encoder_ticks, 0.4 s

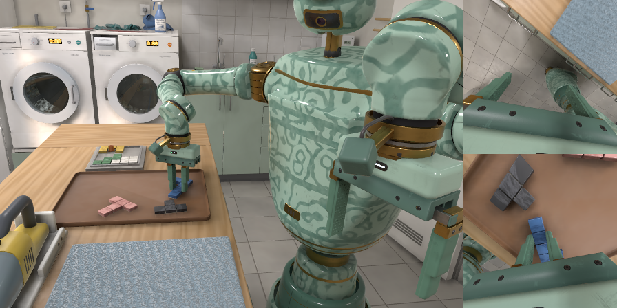R joints 88 60 -90 133 112 -105 66, 366 -229 26, 0 0 -100, 65 -76 0, 25. L joints 157 74 -128 110 155 -128 79, 400 406 233, 0 0 -100, 0 -100 0, 110. Torso joints 291. Base. Camera 715 606 469, -49 -80 -36, -86 51 3
3054,2727,1021,3560,3327,856,2794,25,3831,2889,590,3300,3810,595,2943,110,291,0,0,2048

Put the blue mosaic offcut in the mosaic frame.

3106,2822,1057,3562,3425,814,2675,0,3832,2889,590,3301,3811,595,2944,110,291,0,0,2048
